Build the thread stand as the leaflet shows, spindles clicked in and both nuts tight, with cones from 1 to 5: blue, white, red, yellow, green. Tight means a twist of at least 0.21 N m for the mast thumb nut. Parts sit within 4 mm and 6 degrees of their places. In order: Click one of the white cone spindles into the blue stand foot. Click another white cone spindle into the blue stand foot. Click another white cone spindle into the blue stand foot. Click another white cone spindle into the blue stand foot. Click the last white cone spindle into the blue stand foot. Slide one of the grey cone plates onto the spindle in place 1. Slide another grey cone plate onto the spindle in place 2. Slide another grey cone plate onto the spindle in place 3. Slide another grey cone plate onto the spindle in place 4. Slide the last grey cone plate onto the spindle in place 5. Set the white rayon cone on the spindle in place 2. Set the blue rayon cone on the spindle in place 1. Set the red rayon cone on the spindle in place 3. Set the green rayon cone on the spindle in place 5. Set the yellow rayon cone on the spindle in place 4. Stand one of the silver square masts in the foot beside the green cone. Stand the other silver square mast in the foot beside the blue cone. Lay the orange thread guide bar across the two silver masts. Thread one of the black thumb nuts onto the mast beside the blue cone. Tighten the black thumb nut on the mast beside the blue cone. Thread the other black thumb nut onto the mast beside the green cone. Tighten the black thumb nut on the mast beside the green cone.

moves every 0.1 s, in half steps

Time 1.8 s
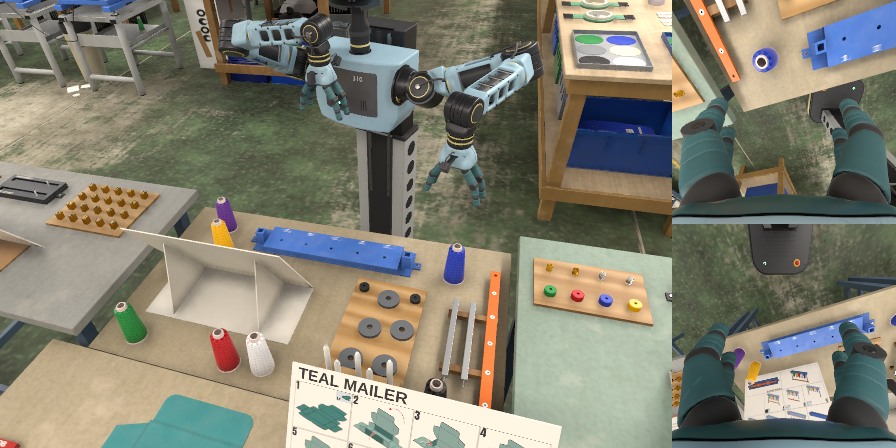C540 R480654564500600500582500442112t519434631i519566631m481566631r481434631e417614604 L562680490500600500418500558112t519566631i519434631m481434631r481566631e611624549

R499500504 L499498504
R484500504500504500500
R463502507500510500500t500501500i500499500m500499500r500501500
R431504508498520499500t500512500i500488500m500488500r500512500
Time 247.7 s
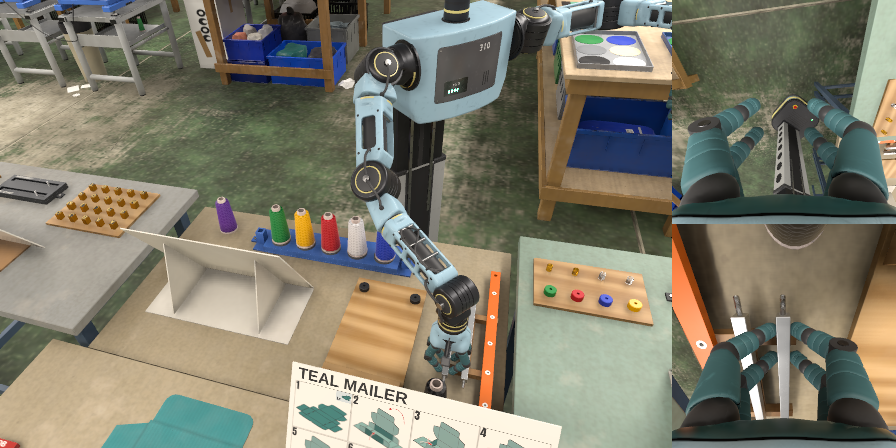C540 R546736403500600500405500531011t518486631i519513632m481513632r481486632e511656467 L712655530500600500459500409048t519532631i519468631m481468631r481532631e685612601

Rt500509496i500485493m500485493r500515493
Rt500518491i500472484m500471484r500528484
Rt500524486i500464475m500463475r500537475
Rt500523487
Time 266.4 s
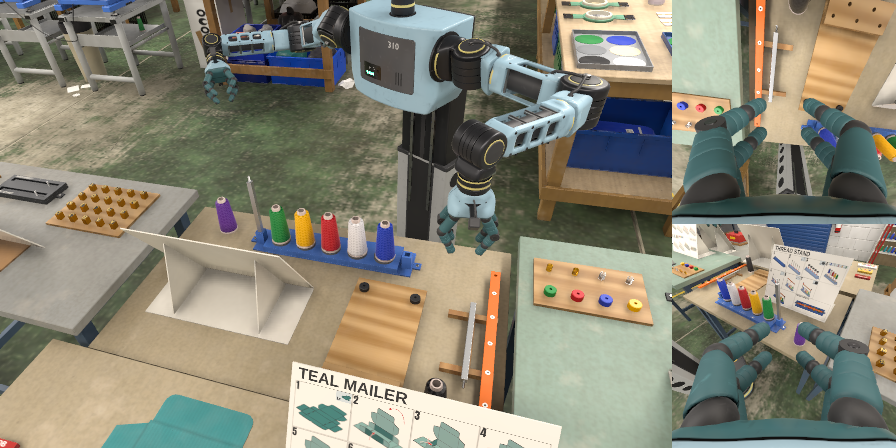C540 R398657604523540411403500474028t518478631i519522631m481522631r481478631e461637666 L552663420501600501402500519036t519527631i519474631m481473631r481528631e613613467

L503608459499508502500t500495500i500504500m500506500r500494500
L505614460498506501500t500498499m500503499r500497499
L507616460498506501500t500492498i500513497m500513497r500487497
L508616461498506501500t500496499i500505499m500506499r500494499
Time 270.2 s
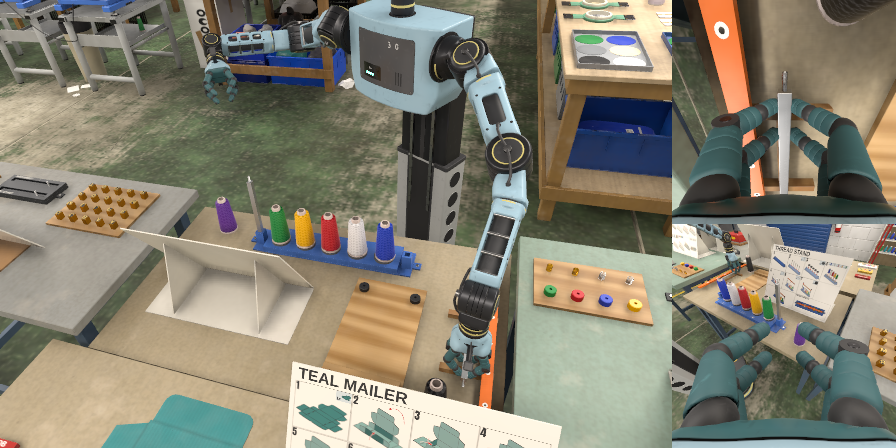C540 R398657604523540411403500474028t518478631i519522631m481522631r481478631e461637666 L556735400500600500405500531007t519512630i519489630m481489630r481512630e582641461

L497450503498502499500
L492438506496506501500e546452492
L478434511491514504500
L466440520486522507500
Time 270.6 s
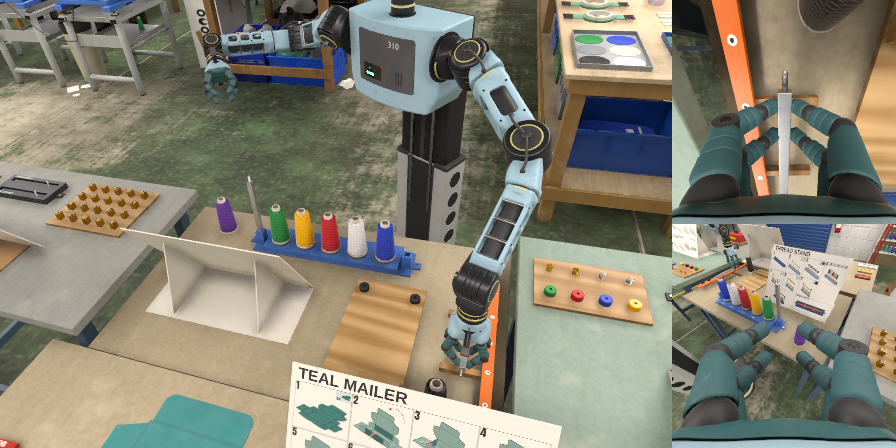C540 R399657604523540411403500474028t518478631i519522631m481522631r481478631e461637666 L554725401499600496407501536007t519512630i519489630m481489630r481512630e590633459

L451448526481530509500
L448454532478534513500
L449458536475536516500
L452458541474536518500
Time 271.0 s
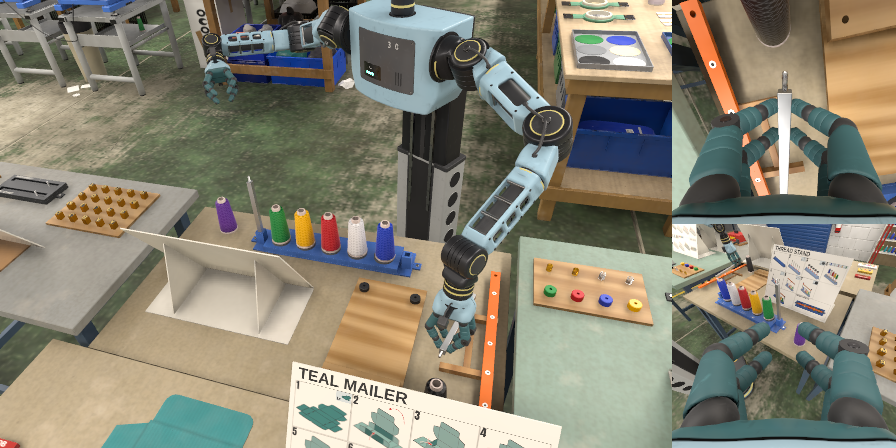C540 R398657604523540411403500474028t518478631i519522631m481522631r481478631e461637666 L545717406490598482416501554007t519512630i519489630m481489630r481512630e599627461

L457458544476536520500
L462456548476536520500
L468456549477536523500
L471456552477534525500
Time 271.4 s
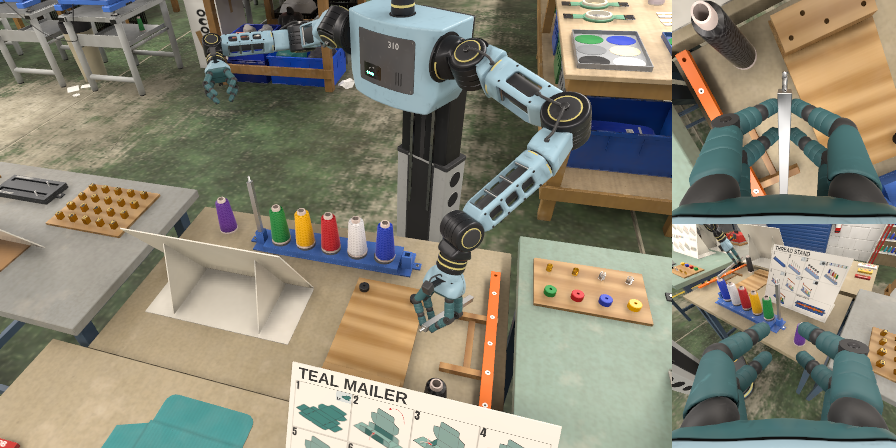C540 R398657604523540411403500474028t518478631i519522631m481522631r481478631e461637666 L538710414473592472429501570007t519512630i519489630m481489630r481512630e608622464

L475456555478534527500
L478456558480534528500
L484456560482534528500
L485458562481534530500
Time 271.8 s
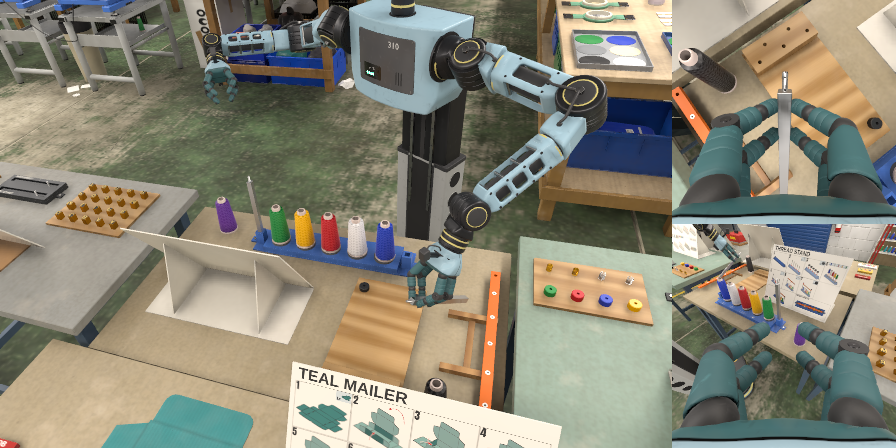C540 R398657604523540411403500474028t518478631i519522631m481522631r481478631e461637666 L533702423453582468444501583007t519512630i519489630m481489630r481512630e616616469

L489458563483532533500
L492458566483532533500
L494458567485532533500
L495458571487532534500
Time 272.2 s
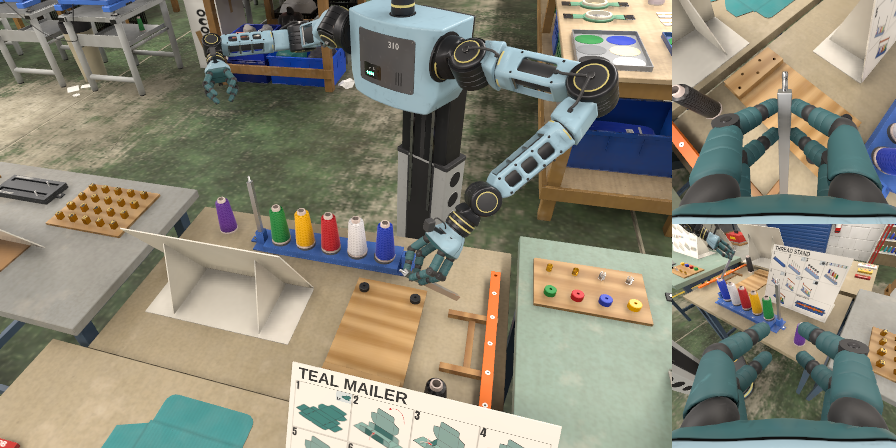C540 R398657604523540411403500474028t518478631i519522631m481522631r481478631e461637666 L531694434432567471461501592007t519512630i519489630m481489630r481512630e622610475

L499460574489532534500t500477488m500534476
L502462575490532537500e526490534
L504464576492534537500e517482523
L507464574492532537500
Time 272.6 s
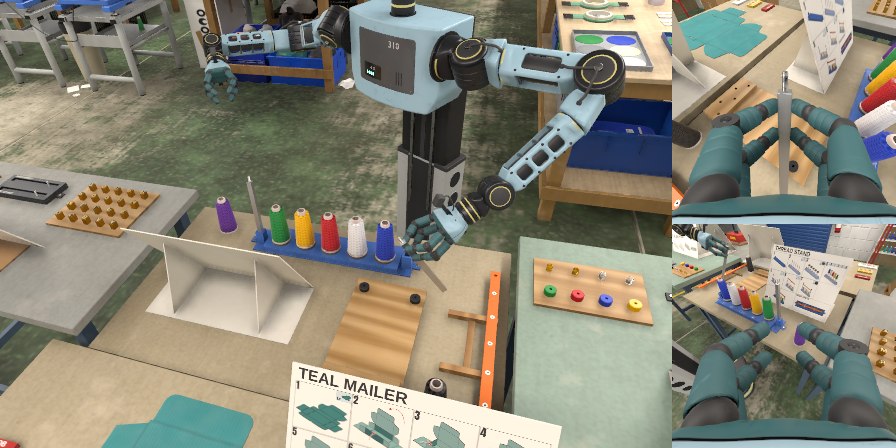C540 R399657604523540411403500474028t518478631i519522631m481522631r481478631e461637666 L530686448415549482479500598007t519512630i519489630m481489630r481512630e628608482

L506466576494532536500
L508466579496532536500
L511470582498534537500
L515472583500534537500
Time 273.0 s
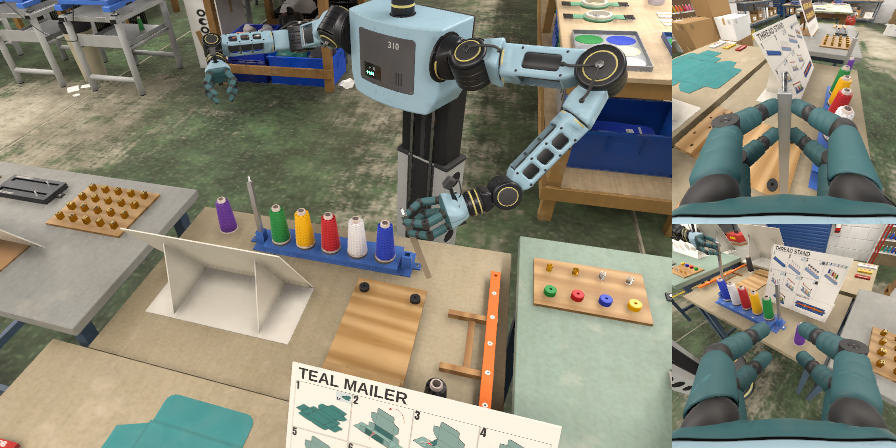C540 R398657604523540411403500474028t518478631i519522631m481522631r481478631e461637666 L531680462404529498498500600007t519512630i519489630m481489630r481512630e629606484

L516476585503534536500
L516480587503534534500
L516488587504536532500
L514498585505534528500
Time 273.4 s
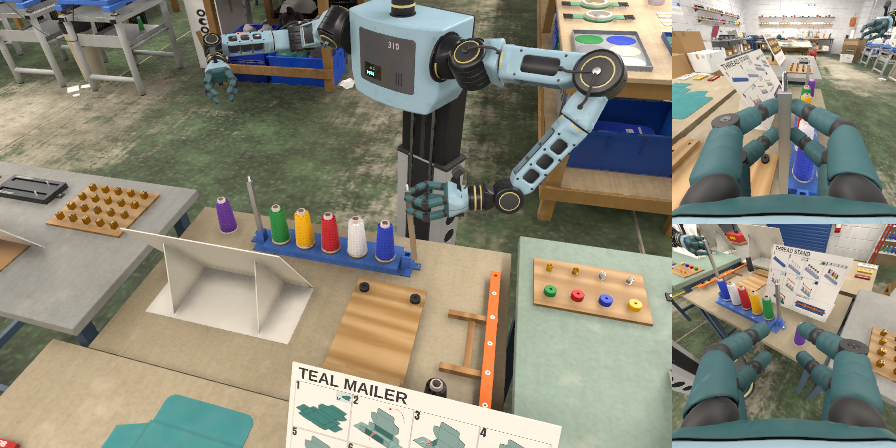C540 R398657604523540411403500474028t518478631i519522631m481522631r481478631e461637666 L533676478402510518518500598007t519512630i519489630m481489630r481512630e628607482

L512512570504530522500
L511524551504522516500
L507530529
L505530514
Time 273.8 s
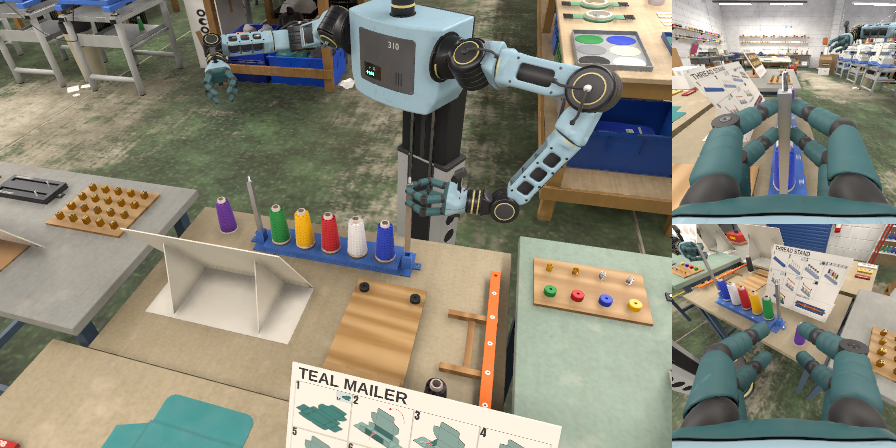C540 R398657604523540411403500474028t518478631i519522631m481522631r481478631e461637666 L535679486404500530530500596007t519512630i519489630m481489630r481512630e624612477

L501520502
L502510501
hold
hold
hold
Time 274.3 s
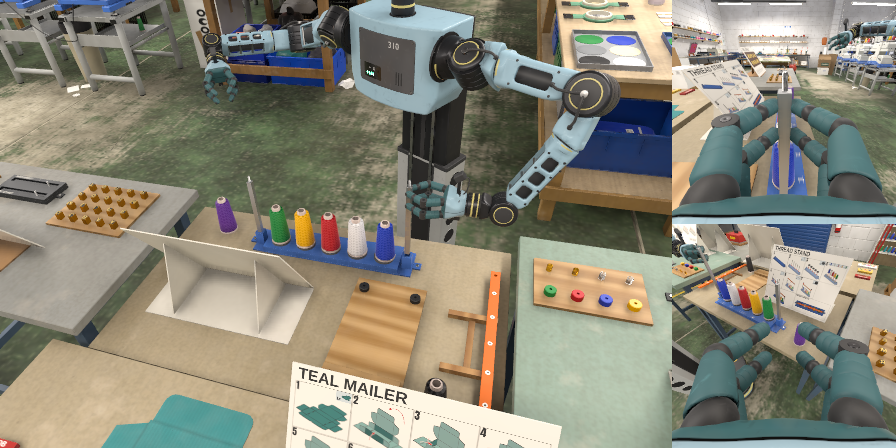C540 R398657604523540411403500474028t518478631i519522631m481522631r481478631e461637666 L535681487405501530530500595007t519512630i519489630m481489630r481512630e623614475

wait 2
L502500499500502500500
L502502499
L502504499
L502508499
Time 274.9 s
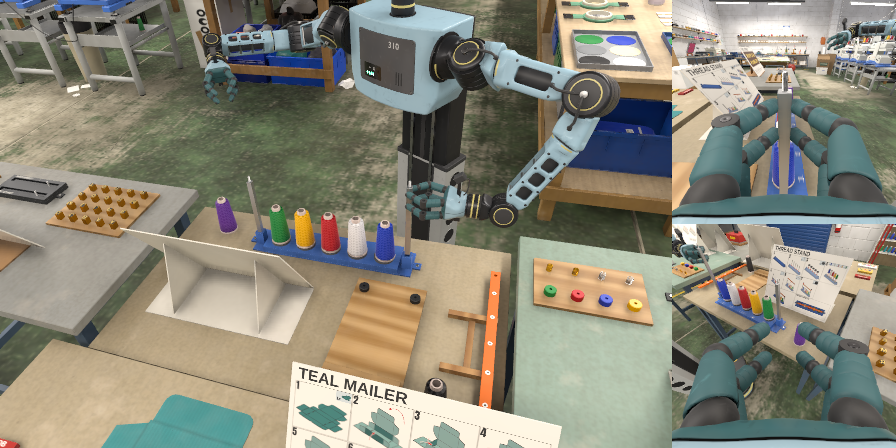C540 R398657604523540411403500474028t518478631i519522631m481522631r481478631e461637666 L535682486405501531531500595007t519512630i519489630m481489630r481512630e623614475

L502510501
L502512501
L502512501
L502512501t500478489m500534475
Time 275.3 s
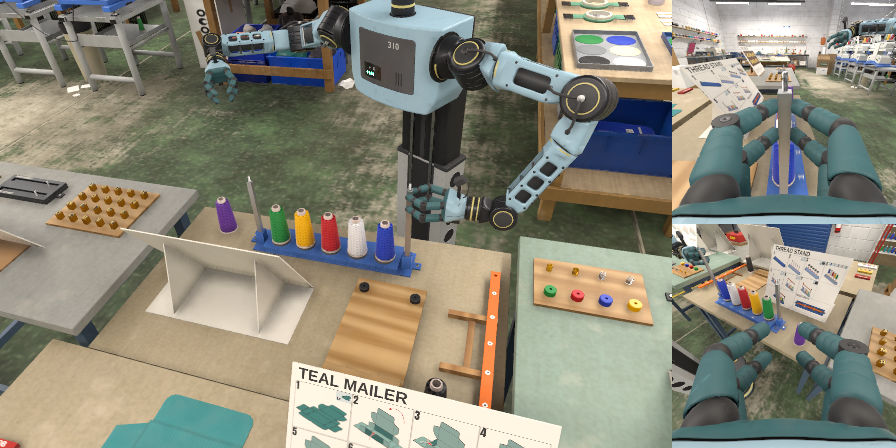C540 R398657604523540411403500474028t518478631i519522631m481522631r481478631e461637666 L535684486405500531531500595007t519512630i519489630m481489630r481512630e621615474

L502512501
hold
hold
hold
hold
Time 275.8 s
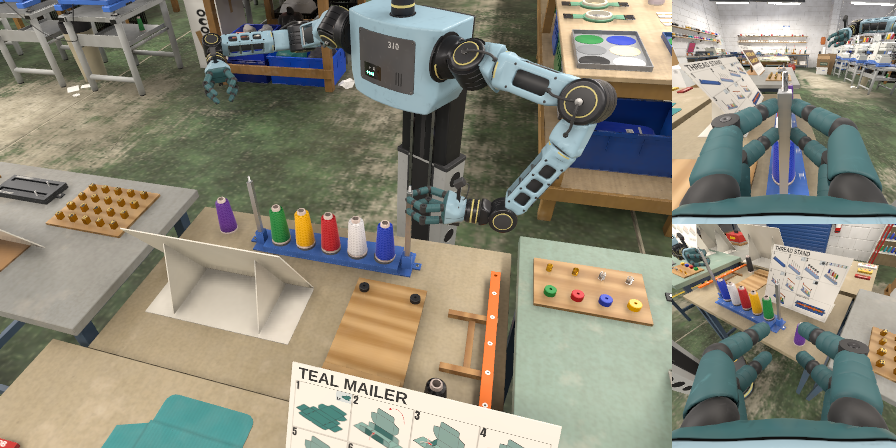C540 R398657604523540411403500474028t518478631i519522631m481522631r481478631e461637666 L535685486405500531531500595007t519512630i519489630m481489630r481512630e621616473

L502508501
L502516501
L502528501
L502532501
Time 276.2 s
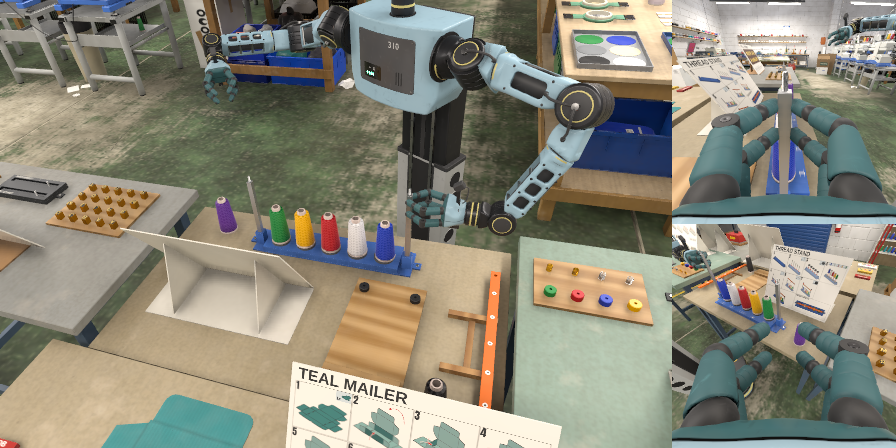C540 R398657604523540411403500474028t518478631i519522631m481522631r481478631e461637666 L535688486405500531531500595007t519512630i519489630m481489630r481512630e619618472

L502534501
L502530501500500500500
L502522501
L502516501t500483492i500528483m500527483r500472484
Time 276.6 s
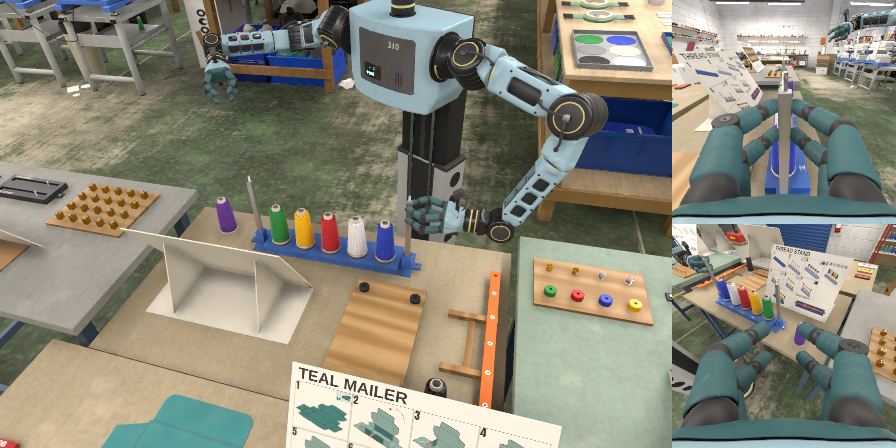C540 R398657604523540411403500474028t518478631i519522631m481522631r481478631e461637666 L535693486405500531531500595007t519512630i519489630m481489630r481512630e616622470

L502508501t500494498i500510496m500510496r500490496
Lt500501500i500499500m500499500r500501500
Lt500503500i500497500m500497500r500503500
Lt500505500i500495500m500495500r500505500
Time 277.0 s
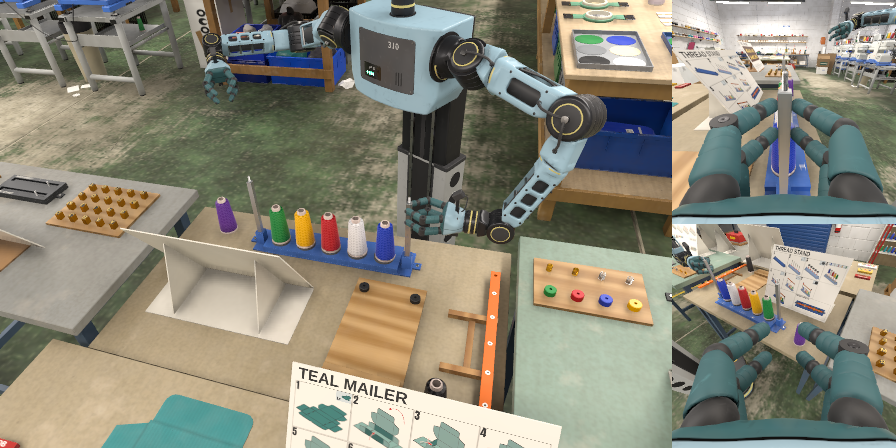C540 R398657604523540411403500474028t518478631i519522631m481522631r481478631e461637666 L535694486405500531531500595013t519515630i519486631m481486631r481515631e615623470

Lt500508500i500491500m500491500r500508500
hold
Lt500504500m500495500r500504500
Lt500501501
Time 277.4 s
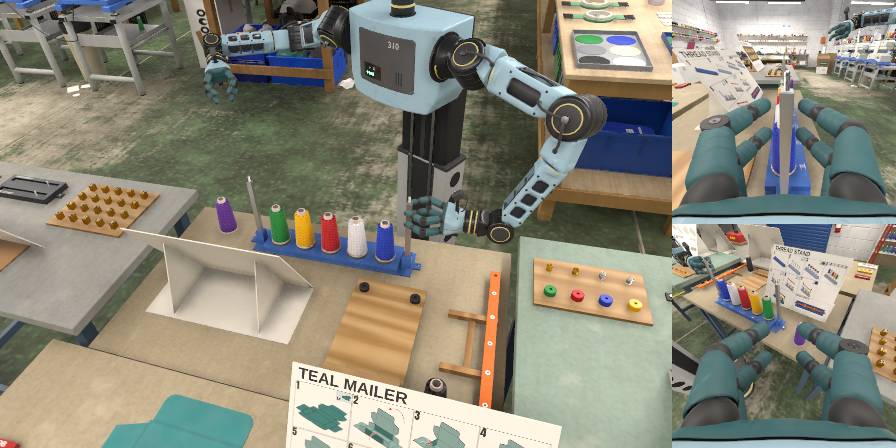C540 R398657604523540411403500474028t518478631i519522631m481522631r481478631e461637666 L535694486405500531531500595028t519522630i519478631m481479631r481522631e615623470

hold
hold
L513500497
L525498492
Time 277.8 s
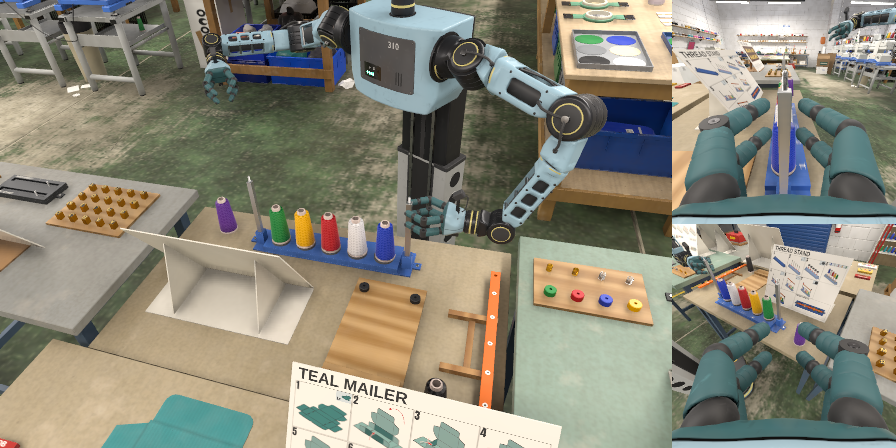C540 R398657604523540411403500474028t518478631i519522631m481522631r481478631e461637666 L536694486405500531531500595028t519522631i519478631m481478631r481522631e615623470

L542496482500498500500
L550492470500496500500t500506500i500494500m500493500r500506500
L547494448499488498500t500518500i500482500m500482500r500518500
L536498427500480494500t500522500i500478500m500477500r500523500
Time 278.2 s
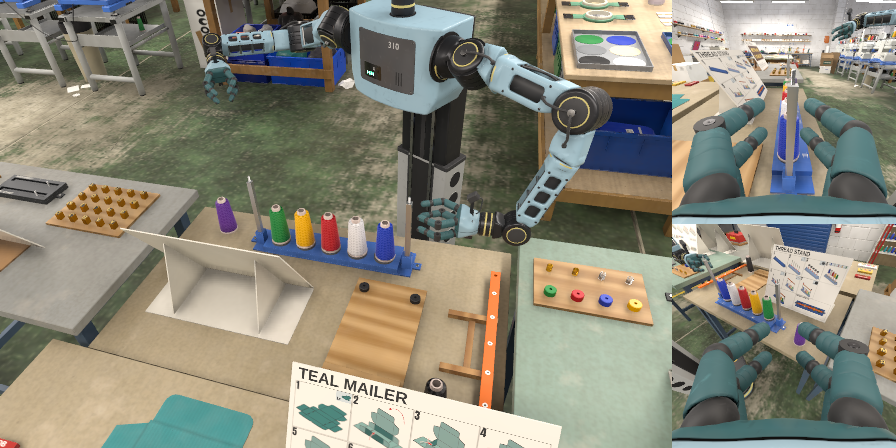C540 R398657604523540411403500474028t518478631i519522631m481522631r481478631e461637666 L544693480404501527527500596048t519533632i519469631m481469631r481531631e618620471

L520508404497470489500i500482500
L509518389496464482500m500489500r500511500
L504528385496462476500
L505534389498462470500
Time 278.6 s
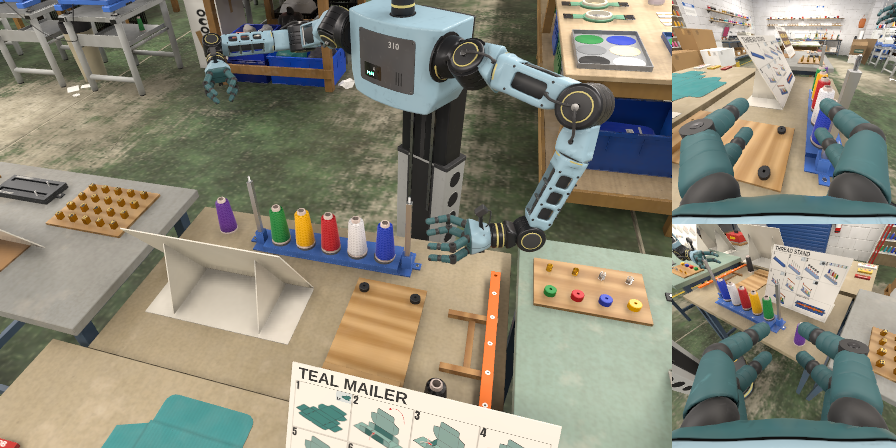C540 R398657604523540411403500474028t518478631i519522631m481522631r481478631e461637666 L545697461401512508508500600073t519545631i519455631m481455631r481545631e619618472

L510538401501466467500t500501500
L513538412502468463500
L516538424502470461500
L517536430502470461500
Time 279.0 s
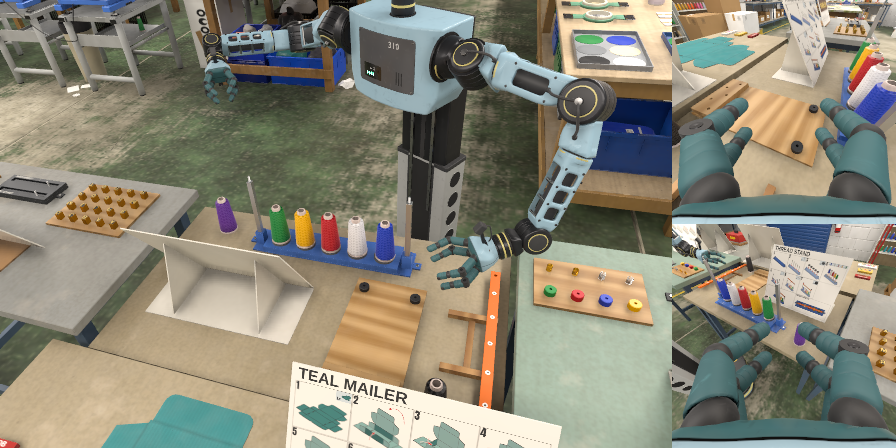C540 R398657604523540411403500474028t518478631i519522631m481522631r481478631e461637666 L547704445406533490489499599074t519546631i519455631m481454631r481545631e620616473

L519534439507470460500
L519532445507470460500
Re498500499 L519530451508470461500e513490514
L520528458510470463500
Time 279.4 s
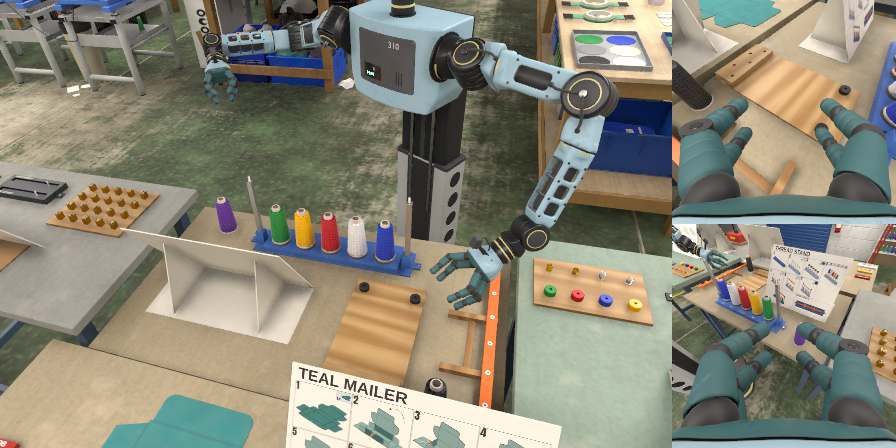C540 R398657604523540411403500474028t518478631i519522631m481522631r481478631e461637666 L551710435419554477472499596074t519546631i519455631m481454631r481545631e622614474

L519524462512470464500
L520524466514470464500
L519520468516470465500
L521518468515470467500
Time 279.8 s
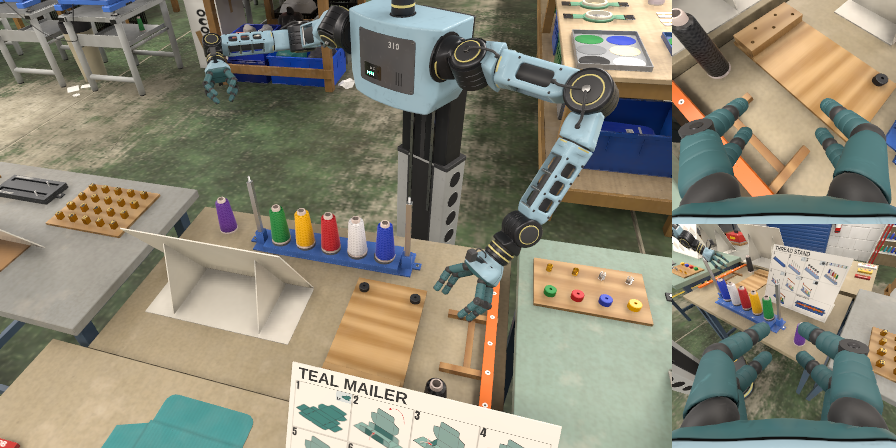C540 R398657604523540411403500474028t518478631i519522631m481522631r481478631e461637666 L554715429437571470456499590074t519546631i519455631m481454631r481545631e622613475

L520516470517468467500
L520516472517468469500
L519514476520468470500
L518512478522468473500
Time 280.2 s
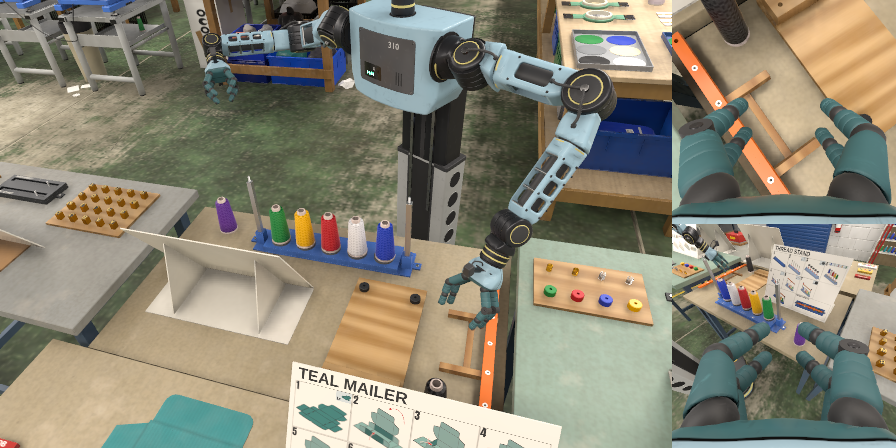C540 R398657604523540411403500474028t518478631i519522631m481522631r481478631e461637666 L558718424457584468439499579075t519546631i519455631m481454631r481545631e621614473

L520510480524468473500
L520508480523468475500
L519508482523468477500
L519506482523466477500
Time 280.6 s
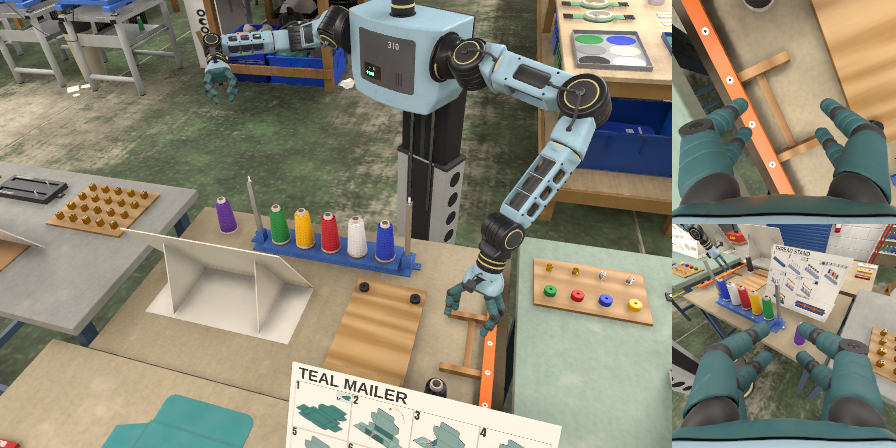C540 R398657604523540411403500474028t518478631i519522631m481522631r481478631e461637666 L562720421476594474425499566075t519546631i519455631m481454631r481545631e618616471

L519506484524466480500
L519504484526466480500
L520504487527464483500
L518504488527464484500
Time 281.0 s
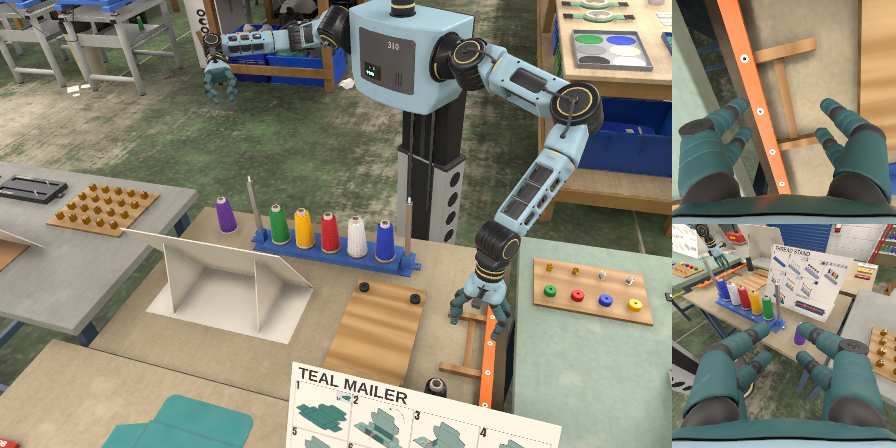C540 R398657604523540411403500474028t518478631i519522631m481522631r481478631e461637666 L565721418491599486413499548075t519546631i519455631m481454631r481545631e614619468

L518504488525466486500
L517508490522470489500
L514516493517478492500
L509524496512484495500
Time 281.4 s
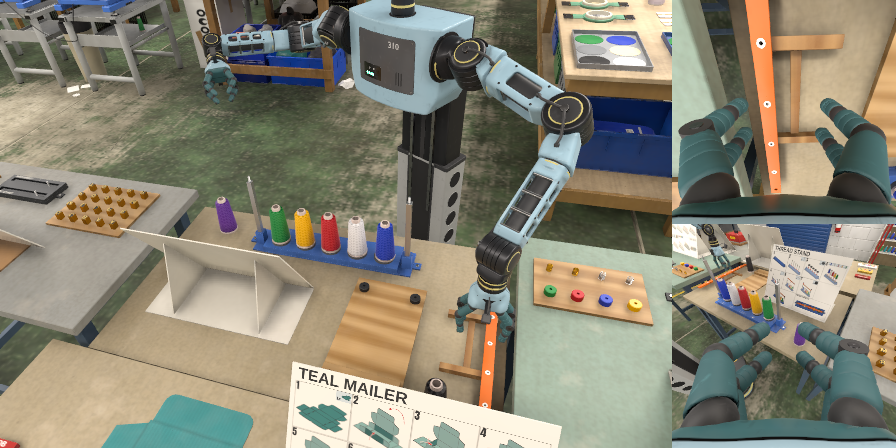C540 R398657604523540411403500474028t518478631i519522631m481522631r481478631e461637666 L568723417498600498406499533075t519546631i519455631m481454631r481545631e609622465

L504528499
L504526501
L502518501e492516498
Le499512502
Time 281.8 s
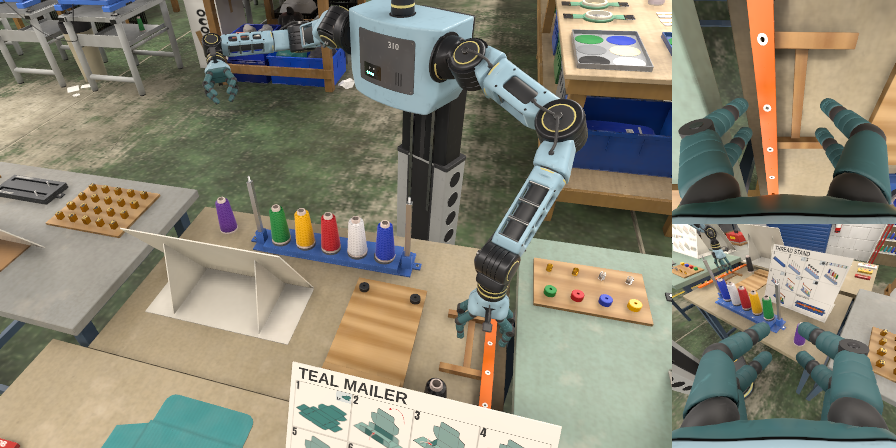C540 R398657604523540411403500474028t518478631i519522631m481522631r481478631e461637666 L568727417499600500405499530075t519546631i519455631m481454631r481545631e606625464

hold
hold
hold
L501512502
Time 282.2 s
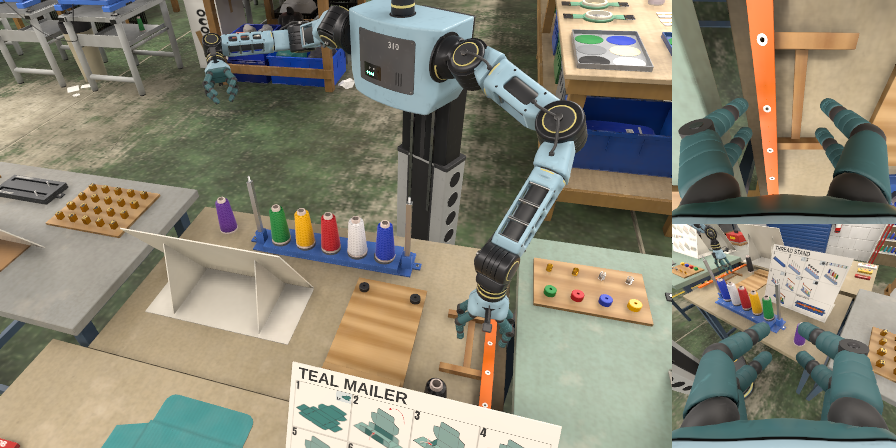C540 R398657604523540411403500474028t518478631i519522631m481522631r481478631e461637666 L568728417499600500405499530075t519546631i519455631m481454631r481545631e607626464

L503524503501500498500
L503536503
L504540501
L502538501
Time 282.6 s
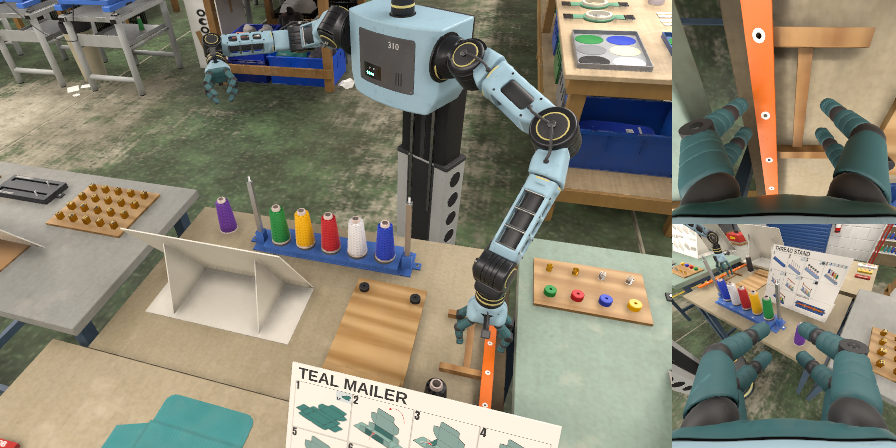C540 R398657604523540411403500474028t518478631i519522631m481522631r481478631e461637666 L568734417500600500405500530075t519546631i519455631m481454631r481545631e604629464

L502528501t500496500i500505500m500505500r500495500
L502516501
Lt500496500m500505500r500495500
Lt500496500i500505500m500505500r500495500
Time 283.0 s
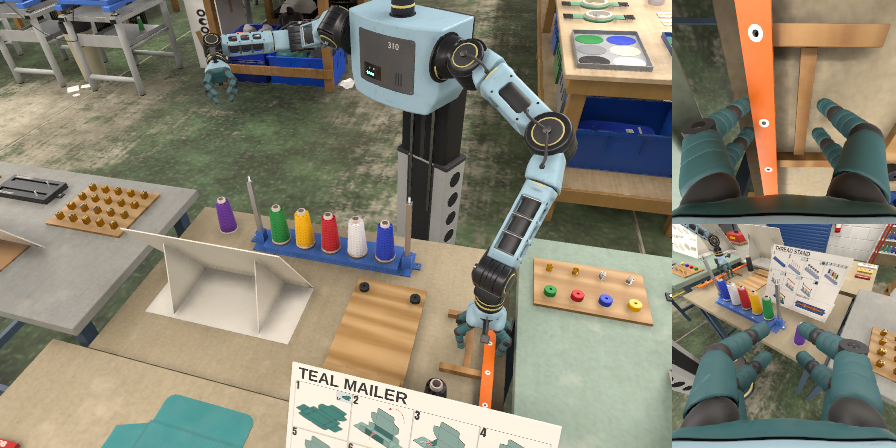C540 R398657604523540411403500474028t518478631i519522631m481522631r481478631e461637666 L569737417500600500405500530067t519542631i519459631m481459631r481541631e602631463

Lt500496500i500505500m500505500r500495500
Lt500495500i500500499m500501500r500495500
Lt500495500i500499500m500499500r500495500
Lt500495500i500498500r500495500
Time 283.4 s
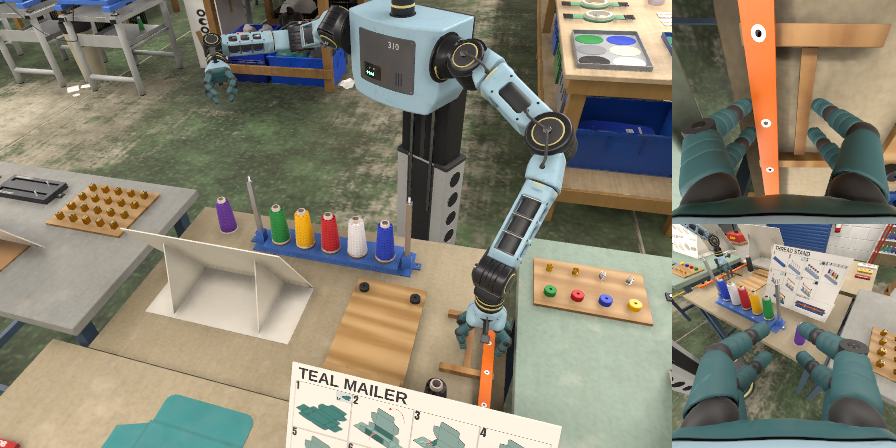C540 R398657604523540411403500474028t518478631i519522631m481522631r481478631e461637666 L569737417500600500405500530060t519536631i519460631m481460631r481536631e602631464

Lt500495500r500495500
Lt500495500r500495500
Lt500495500r500495500
Lt500495500r500495500
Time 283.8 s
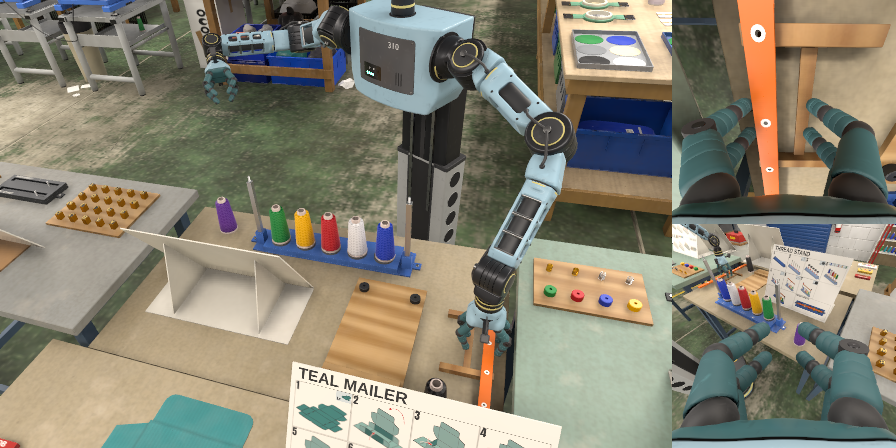C540 R398657604523540411403500474028t518478631i519522631m481522631r481478631e461637666 L568737417500600500405500530054t519530631i519459631m481460631r481530631e602631464

Lt500495500r500495500
Lt500494500r500495500
Lt500494500r500495500
Lt500494500r500495500
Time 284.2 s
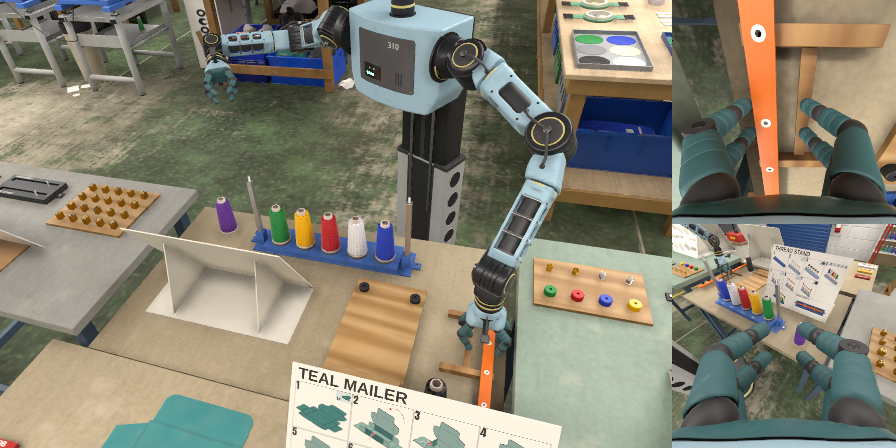C540 R398657604523540411403500474028t518478631i519522631m481522631r481478631e461637666 L569737417500600500405500530048t519523631i519459631m481460631r481525631e602631464

Lt500494500r500495500
Lt500494500r500495500
Lt500494500r500495500
Lt500494500r500495500
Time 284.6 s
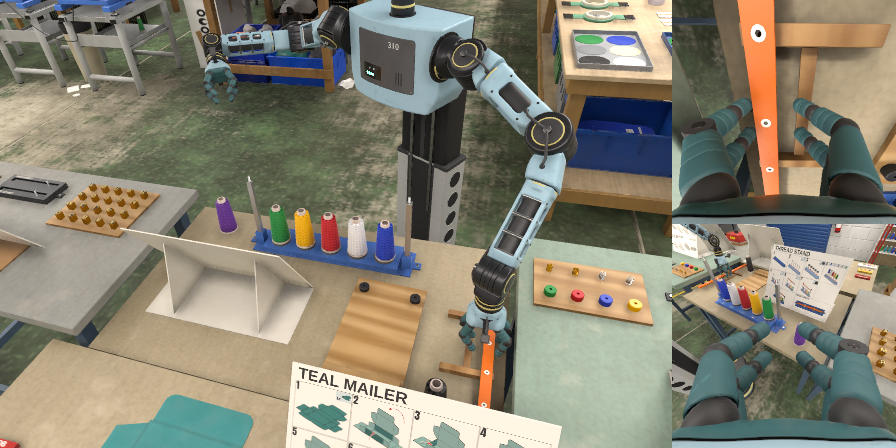C540 R398657604523540411403500474028t518478631i519522631m481522631r481478631e461637666 L569737417500600500405500530040t519516631i519459631m481460631r481519631e602631464

Lt500494500r500495500
Lt500494500r500495500
Lt500494500r500495500
Lt500494500r500495500
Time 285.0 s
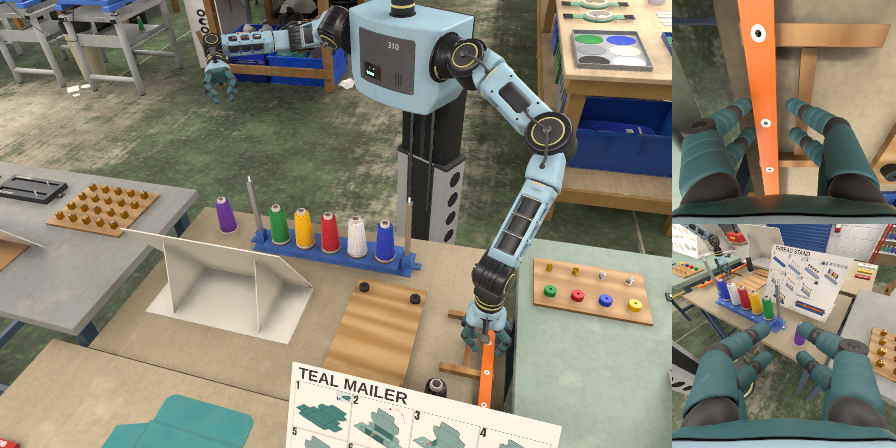C540 R398657604523540411403500474028t518478631i519522631m481522631r481478631e461637666 L569737417500600500405500530033t519509632i519459631m481460631r481514631e602631464

Lt500494500r500495500
Lr500495500
Lr500495500
Lr500495500
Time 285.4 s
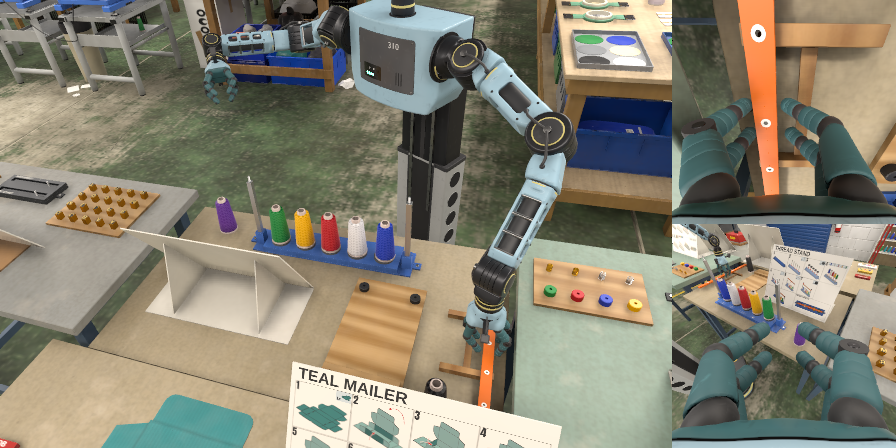C540 R398657604523540411403500474028t518478631i519522631m481522631r481478631e461637666 L569737417500600500405500530028t519504632i519459631m481460631r481508631e602631464

Lt500498498i500505500m500505500r500496498
Lt500490494i500519498m500519498r500485492
Lt500501500i500505500m500505500r500498500
Lt500498499i500505499m500505499r500496498
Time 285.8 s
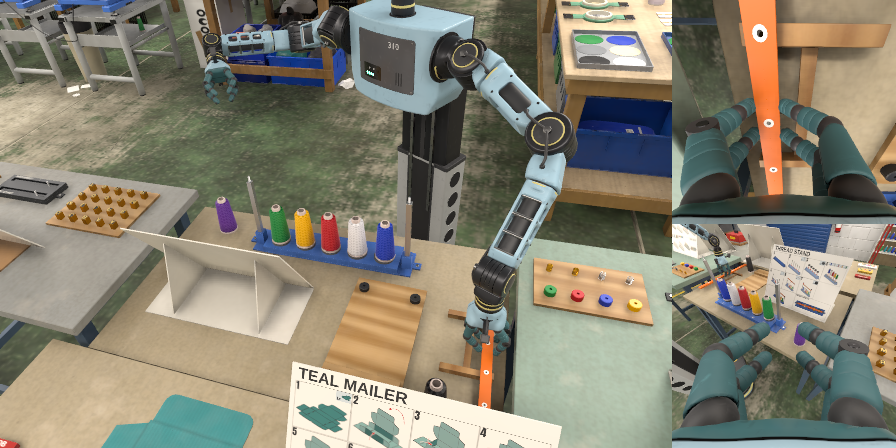C540 R398657604523540411403500474028t518478631i519522631m481522631r481478631e461637666 L569737417500600500405500530021t519502630i519465631m481466631r481503630e602631464

Lt500489494i500520496m500519496r500484491
Lt500479486i500535489m500534489r500471479
Lt500478485i500538487m500538487r500470477
Li500538486
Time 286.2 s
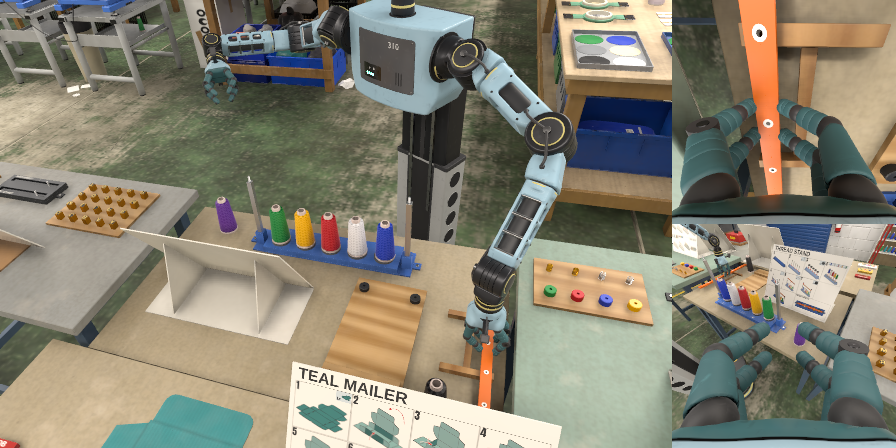C540 R398657604523540411403500474028t518478631i519522631m481522631r481478631e461637666 L568737417500600500405500530017t519499628i519466631m481467631r481500628e602631463

L501496502t500481487r500472478
L501486502m500537486
L500472500
L496454499500498500500
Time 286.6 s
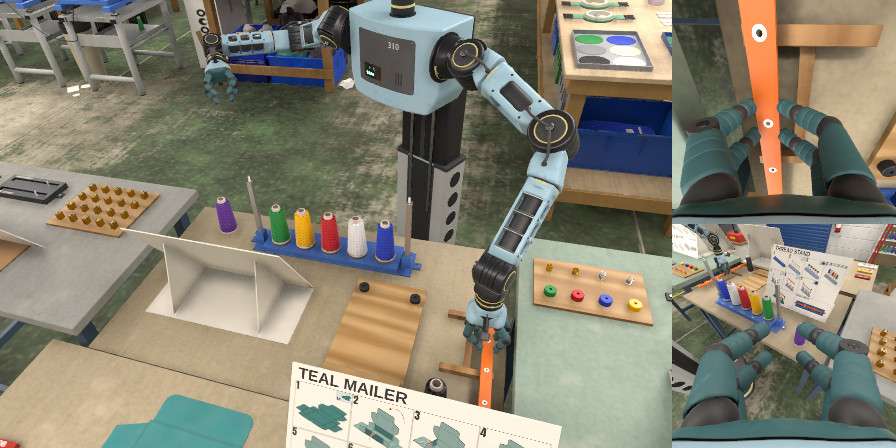C540 R398657604523540411403500474028t518478631i519522631m481522631r481478631e461637666 L568734417500600500405500530017t519500628i519466631m481467631r481500628e603630464

L489438495500494500500
L470428490500488500500
L448422484500480500500
L423424485500472500500
